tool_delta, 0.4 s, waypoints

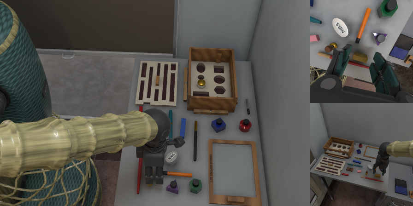R -13 1009 543, 0 100 0, -2 0 -100, 56. Camera 1074, -1 78 62, 100 1 0

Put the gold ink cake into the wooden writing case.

R501501526500500502500
